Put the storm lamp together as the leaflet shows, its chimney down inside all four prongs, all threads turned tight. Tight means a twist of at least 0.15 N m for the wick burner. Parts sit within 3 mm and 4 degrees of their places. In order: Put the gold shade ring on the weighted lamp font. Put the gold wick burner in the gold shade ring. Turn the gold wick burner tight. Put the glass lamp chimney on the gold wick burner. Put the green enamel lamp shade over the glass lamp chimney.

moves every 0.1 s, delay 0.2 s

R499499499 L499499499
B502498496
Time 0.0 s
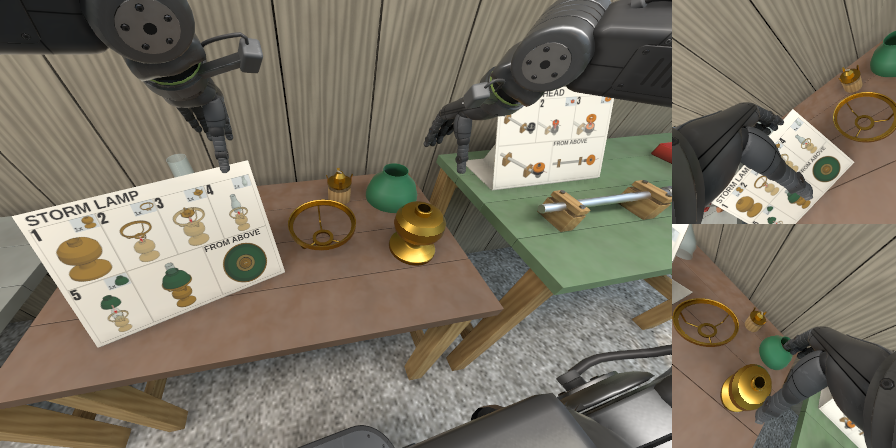C545 R549561354500600500472500596080t513490603i518589604m503590605r489590602l476588586e609520278 L458550338500600500528500404080t513510603i518411604m503410605r489410602l476412586e412502259

B507493485
L500500499 B514485469
B520478454
R504502502 B525471441
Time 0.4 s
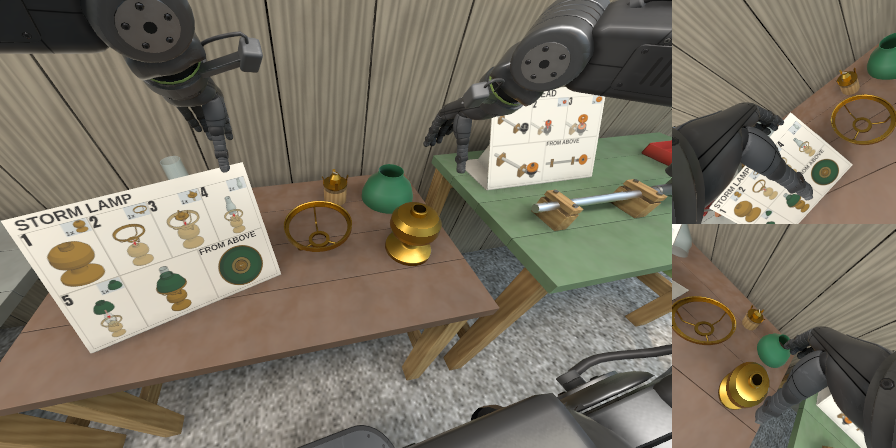C545 R549561354500600500472500596080t513490603i518589604m503590605r489590602l476588586e610520279 L458550338500600500528500404080t513510603i518411604m503410605r489410602l476412586e413503261

B528467432
B531464427
B531463425
B530464427
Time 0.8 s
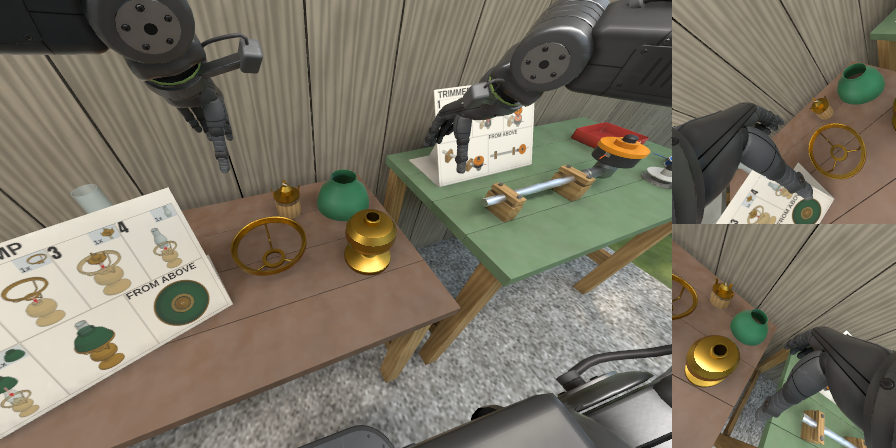C545 R549561354500600500472500596080t513490603i518589604m503590605r489590602l476588586e609520278 L458550338500600500528500404080t513510603i518411604m503410605r489410602l476412586e412502259

B528467433
B524472443
B519479456
B513486471
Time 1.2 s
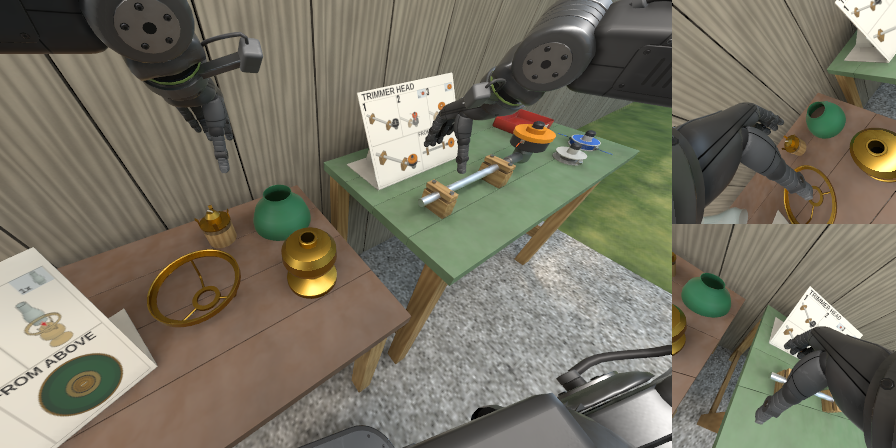C545 R549562354500600499472500596080t513490603i518589604m503590605r489590602l476588586e608520277 L458550337500600500528500404080t513510603i518411604m503410605r489410602l476412586e411502258

B506494486
hold
hold
hold
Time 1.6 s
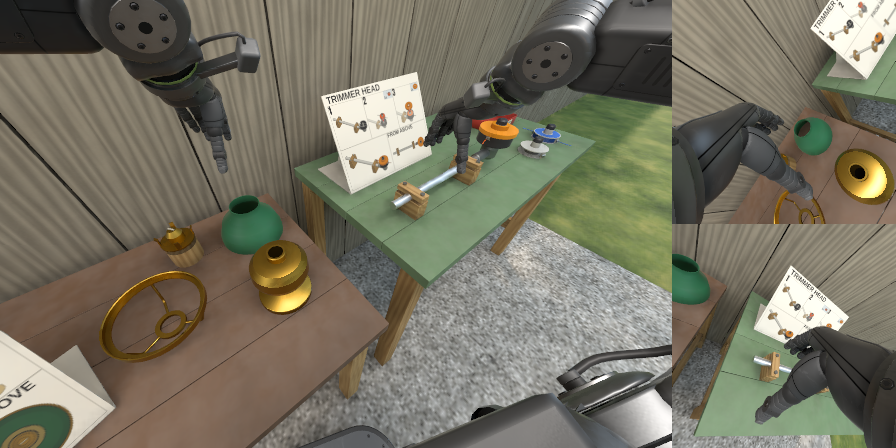C545 R548561353500600500472500596080t513490603i518589604m503590605r489590602l476588586e608519277 L457550337500600500528500404080t513510603i518411604m503410605r489410602l476412586e411502258

hold
hold
hold
hold
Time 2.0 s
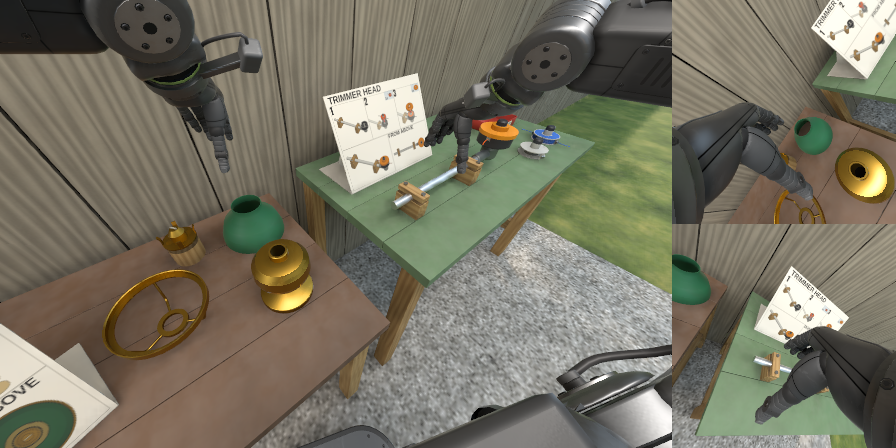C545 R549561354500600500472500596080t513490603i518589604m503590605r489590602l476588586e609520278 L458550338500600500528500404080t513510603i518411604m503410605r489410602l476412586e412503259

hold
hold
hold
hold
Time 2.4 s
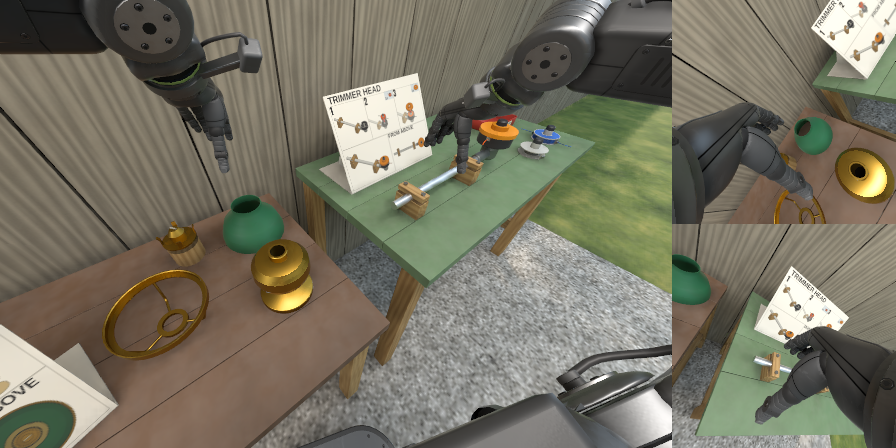C545 R549561354500600500472500596080t513490603i518589604m503590605r489590602l476588586e609520278 L458550338500600500528500404080t513510603i518411604m503410605r489410602l476412586e412502259

Lr500501500
Li501500500r500515501l500505502
Li502500500m501500500r500540492l503528506
Lm502500500r502554468l506550491
Lr502540454l506549467
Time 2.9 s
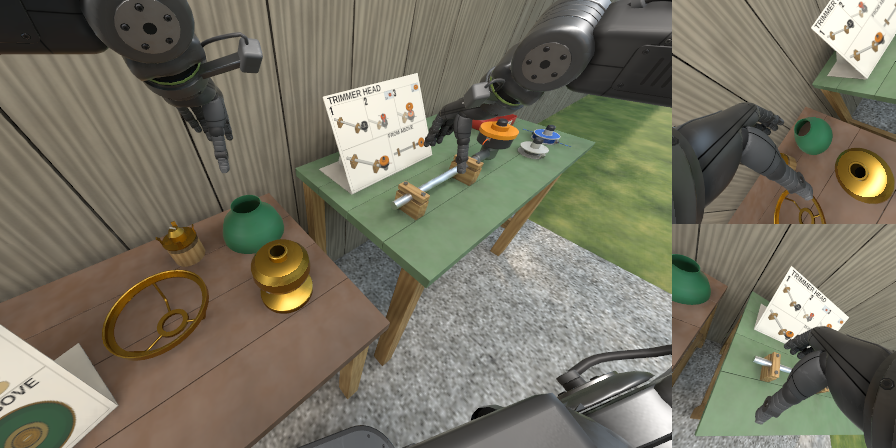C545 R549561354500600500472500596080t513490603i518589604m503590605r489590602l476588586e609520278 L458550338500600500528500404080t513510603i518411604m503410605r489418603l477415587e412503259

Lr502518461l502529460
Ll501507473
Lr500500495l501499490
L498500498t500498501i500505501m500502500r500500499l501499497
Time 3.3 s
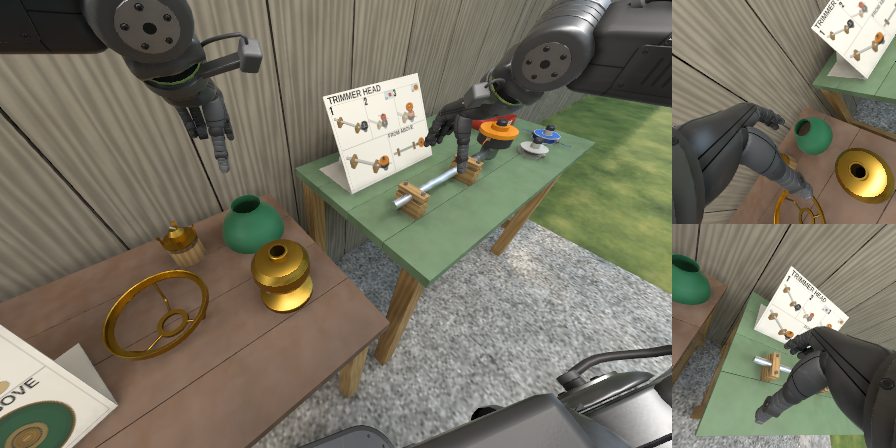C545 R549561354500600500472500596080t513490603i518589604m503590605r489590602l476588586e609520278 L458550338500600500528500404080t513510603i520411604m505410605r491466558l482469556e412502259

L492509495t500495501i500506501m500505500
L483520491500501500500
L472533486500502500500t500495501m500505500l500500499
L464542482500503500500t500491502i500504501r500500499l500500499
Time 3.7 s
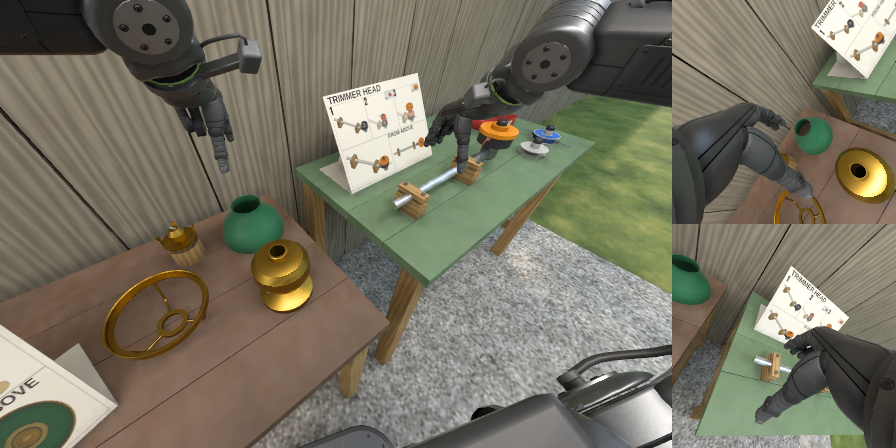C545 R549561354500600500472500596080t513490603i518589604m503590605r489590602l476588586e609520278 L456552337500600500528500404080t513507604i520416605m505414605r492466556l482467551e409503259

L460548480500503500500t500498500i500501500e463521483
L458551479500504500500e463523481
L458551478500504500500t500503499e461530482
L458551478i500499500r500500501e457540482
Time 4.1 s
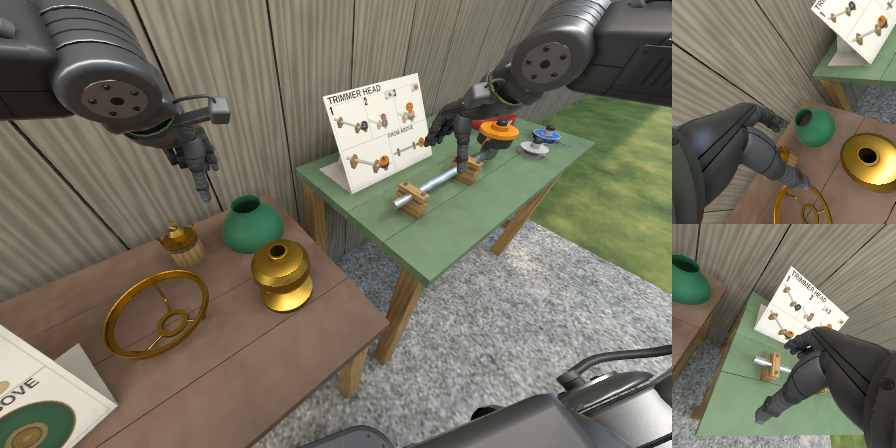C545 R549561354500600500472500596080t513490603i518589604m503590605r489590602l476588586e609520278 L446565332500600500525500403070t513501605i520419606m505417605r492466555l482467550e398510254

L458552478500503500500e456551481
L458552479500503500500e459553478
L458552479500503500500e463556474
L458551479500503500500e467556470
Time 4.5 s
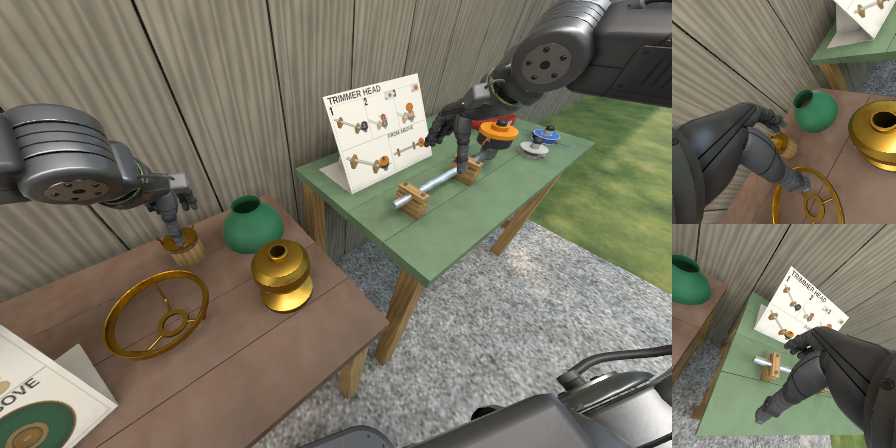C545 R549561354500600500472500596080t513490603i518589604m503590605r489590602l476588586e609520278 L432582326500600500521500402074t513504604i520418606m505417605r492467556l482467550e384524247

L459552478500503500500e472554466
L459553479500503500500e479548466
L462553480500503500500e485544468
L465552482500503500500e489537470
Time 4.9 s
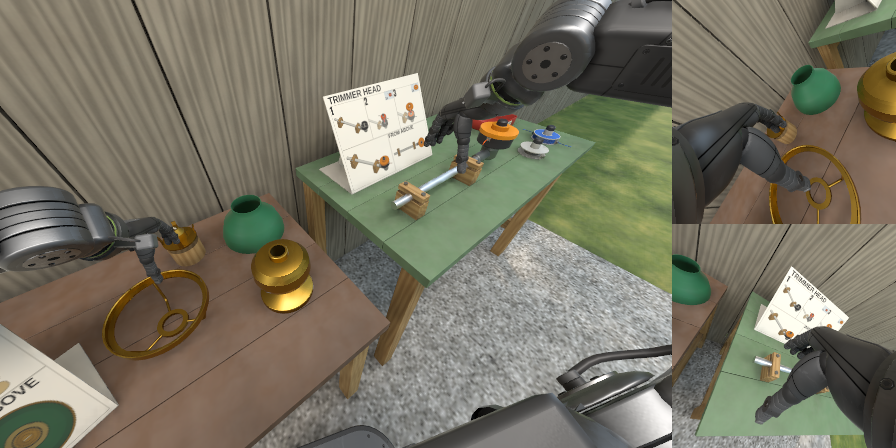C545 R549561354500600500472500596080t513490603i518589604m503590605r489590602l476588586e609520278 L419599319500600501518500402074t513504604i520418606m505417605r492467556l482467550e374542237

L473547485500503501500e493529478
L481540489e496521487
L490527494e498513495
L496514497500501500500e499507498
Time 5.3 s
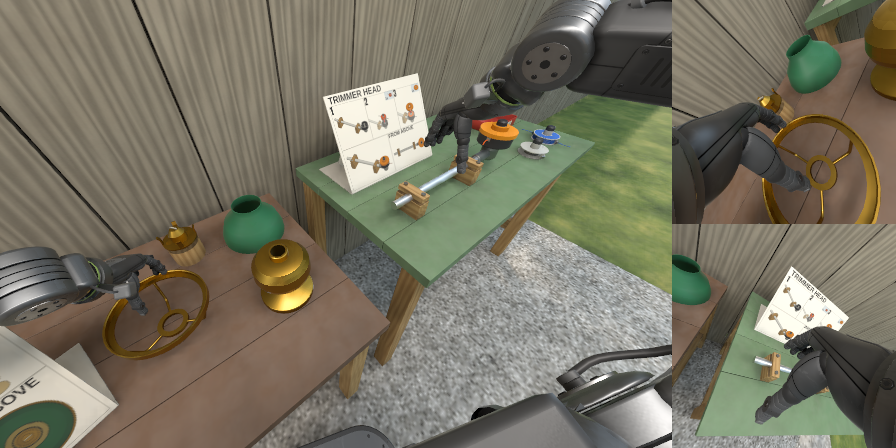C545 R549561354500600500472500596080t513490603i518589604m503590605r489590602l476588586e609520278 L408616314500600500514500401074t513504604i520418606m505417605r492467556l482467550e371552229

hold
L500500499
hold
hold
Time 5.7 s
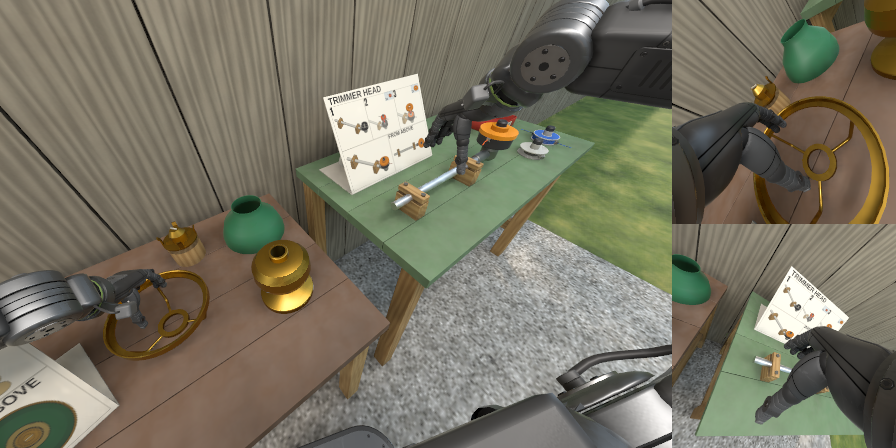C545 R549562354500600500472500596080t513490603i518589604m503590605r489590602l476588586e609520278 L406621313500600500513500401074t513504604i520418606m505417605r492467556l482467550e371555228

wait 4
L500509499
L500521499
L500535499
L500542499501500501500
L500543499
